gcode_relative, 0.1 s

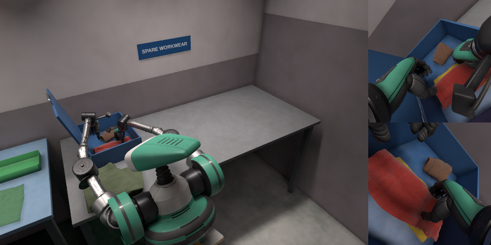R 774 -9 36, -11 -1 -99, 98 14 -11, 53, tips 15 12 124, 21 80 125, 4 81 125, -12 81 122, -28 83 109. L 782 114 148, -1 1 -100, -98 20 1, 42, tips 15 -18 124, 21 -75 125, 4 -75 125, -12 -76 122, -27 -78 109. Base. Camera -530 304 1003, 71 -44 -55, -55 -83 -4

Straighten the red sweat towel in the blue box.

T1 G91 G1 X0.0 Y0.0 Z0.0 A0.0 B0.0 C0.0 S55.2
